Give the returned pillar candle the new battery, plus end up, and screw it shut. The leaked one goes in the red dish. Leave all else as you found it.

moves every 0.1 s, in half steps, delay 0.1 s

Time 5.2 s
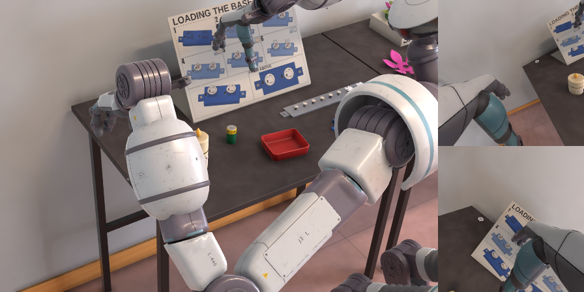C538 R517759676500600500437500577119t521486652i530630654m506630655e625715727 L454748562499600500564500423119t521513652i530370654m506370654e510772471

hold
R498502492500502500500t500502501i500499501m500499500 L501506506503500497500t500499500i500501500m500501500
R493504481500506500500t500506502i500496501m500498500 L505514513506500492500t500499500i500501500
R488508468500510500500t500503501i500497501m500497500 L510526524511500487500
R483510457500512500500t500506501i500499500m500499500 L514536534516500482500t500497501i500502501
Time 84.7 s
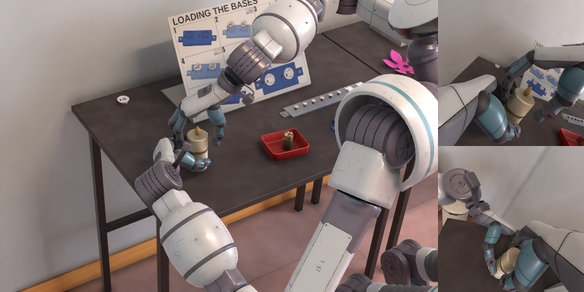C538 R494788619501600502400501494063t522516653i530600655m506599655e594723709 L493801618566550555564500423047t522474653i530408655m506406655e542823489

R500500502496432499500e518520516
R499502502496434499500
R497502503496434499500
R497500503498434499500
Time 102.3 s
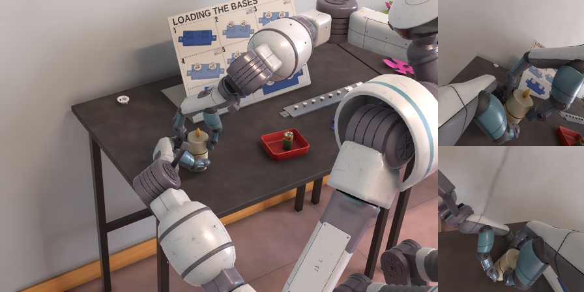C538 R493789619499600500407499537045t518526653i531589654m505592655e587744702 L493801618568550554562500422046t520473652i530408655m506405655e541823489

R500500500500522500500t512527494e485472487
R500500500500494500500e505512503 L500500500500500500500
Rt515527494
hold
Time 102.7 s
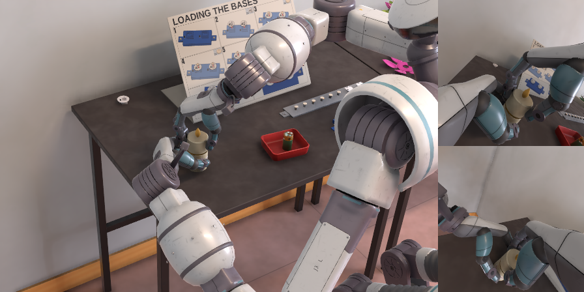C538 R493789618500600500409500542045t518526653i531589654m505592655e586743701 L494801618569550552561500421046t520473652i530407655m507404655e540822490

hold
R501500498500504500500
Rt507517497i498490498m500494498 Lt504484497i499512498m500507498
R500500500t501503500i500498500m500499500 Lt501497500i500502500m500501500
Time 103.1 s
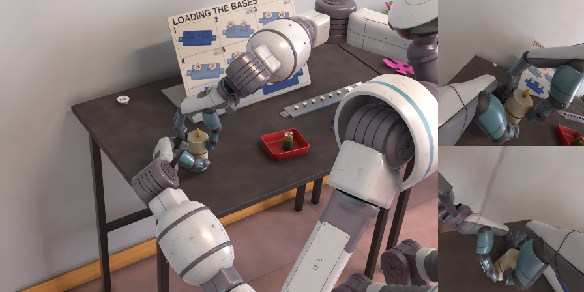C538 R493789619500600500408500539045t520525653i531589654m505591655e587744702 L494801618569550552561500420046t520473652i530407655m507404655e540822490

Rt500499500i500501500m500501500 Lt500501500i500499500m500499500
hold
Rt501499500i500501500m500501500 Li500499500m500499500
Ri500501500 Lt500501500i500499500m500499500
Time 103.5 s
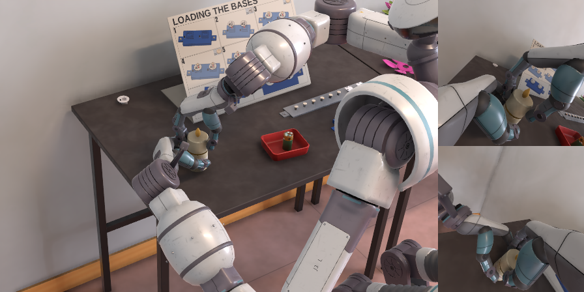C538 R493789619500600500408500540049t519523653i531591655m505593655e586744702 L494801618568550553561500421050t520475652i531405655m507403655e540822490

Rt501496500i500504500m500503500 Lt500503500i500496500m500496500
Rt501493500i499508500m501507500 Lt501510500i499493499m500493499
Rt502490500i499511500m501511499 Lt501513500i499491499m500491499
Rt501489500i499511500m501511500 Lt501514501i499491500m499490500
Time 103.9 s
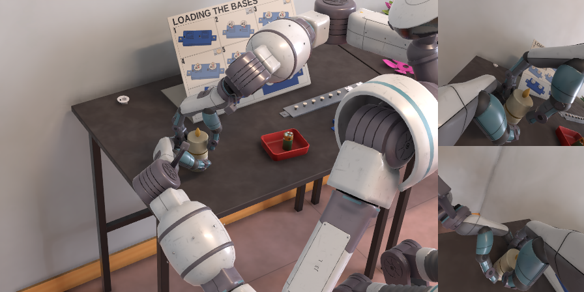C538 R493789619500600500409500541055t520520653i531595655m505596655e586744701 L494801618568550553562500421057t520478652i530401655m507399655e540823490

Rt501489500i499511500m500510500 Lt501512501i500490500m499490500
Rt501489500i499512500m500510500 Lt500510501i500491500m499491500
Ri499512500m500506500 Li500493499m500495499
Ri500512499 Lt500503500i500496500m500499500
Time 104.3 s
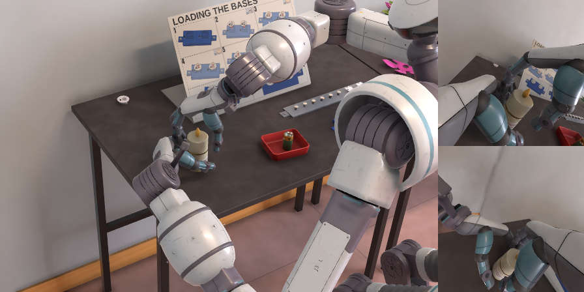C538 R494789618500600500409500541080t521507653i530606655m506610655e586744701 L493801618568550553562500421086t521494653i530388655m506387655e540823490

Ri500511499m500502500 Lm500502500
Ri500510498m500501500 Li501501501
Ri500511498 Li501503501m500501500
Li501505501
Ri500511498 Li500506501
Ri500511498
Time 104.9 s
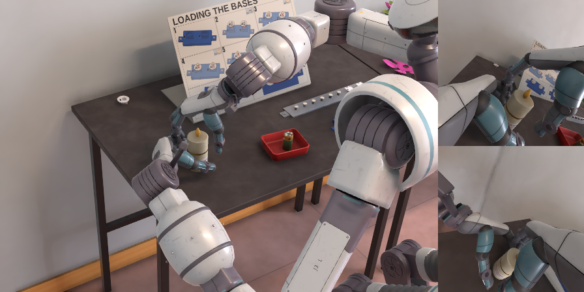C538 R494789618500600500409500540089t522503653i530611655m506613655e586744701 L493801618568550553562499421091t521497653i530383654m506387655e540822490

Ri501512498 Li500506501
Li500506500
R497490503i501513499
R497468503i500513498
R497440503i500513498e496462501 L499496494
R497414503e497414503 L484484483
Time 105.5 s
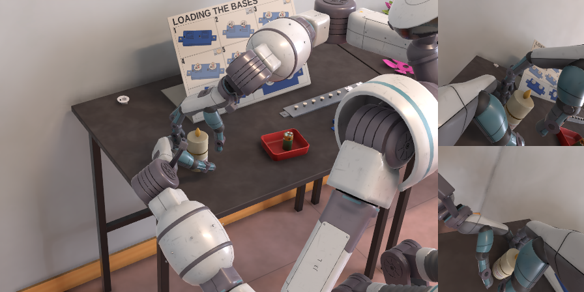C538 R494787618501600500409501540091t522503653i530614655m506613655e586743701 L493801618568550553562499421089t521497653i530388654m506387655e540822490

R498402500i500499500e499402502 L464468470i500500501
R498398499i500491502e502404500 L446450457i500498500
R500414500i500490502e505402495 L437438451i500497500
R500434500i500493501e504422493 L437432453
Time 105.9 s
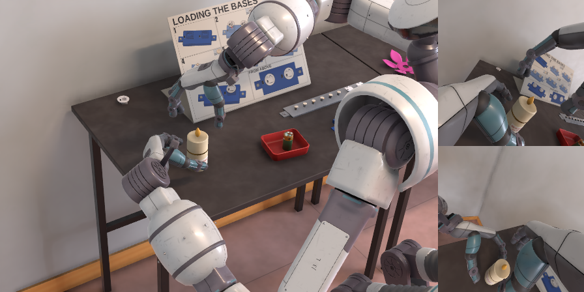C538 R493767618500600500409500541094t522503653i530620654m506613655e586725702 L486794612568550553562500421089t521497653i530389655m506387655e536819488

R500456500 L447438459
L460454471
R499496502 L475470481
L487488491
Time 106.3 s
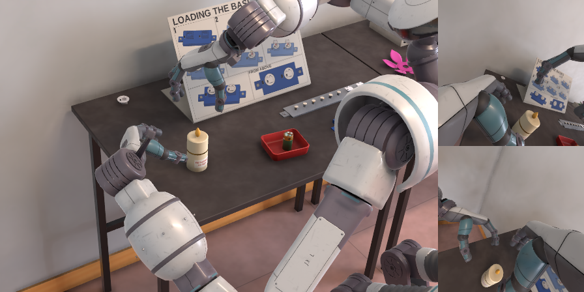C538 R493756618500600500409500541090t522503653i530613655m506613655e587714701 L475781603568550553562500421090t521497653i530387655m506387655e527812487

R500500500
hold
hold
hold
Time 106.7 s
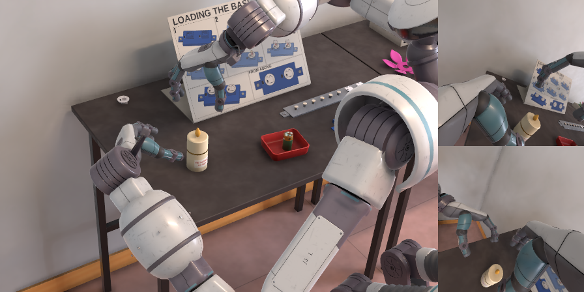C538 R493757619500600500409500541090t522503653i530613655m506613655e587714701 L473779602568550553562500421090t521497653i530387655m506387655e526811486

hold
hold
hold
hold
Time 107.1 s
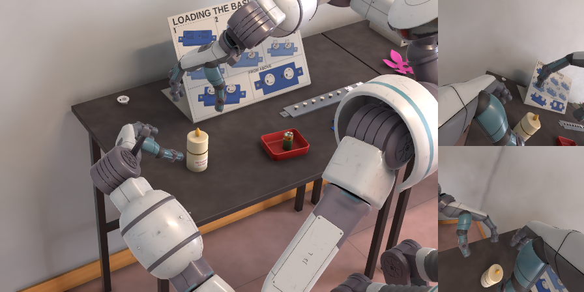C538 R493757619500600500409500541090t522503653i530613655m506613655e587714701 L473779602568550553562500421090t521497653i530387655m506387655e526811486

hold
hold
hold
hold
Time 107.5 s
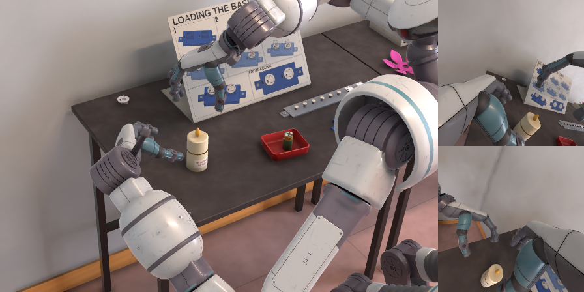C538 R493757619500600500409500541090t522503653i530613655m506613655e587714701 L473779602568550553562500421090t521497653i530387655m506387655e526811486

done
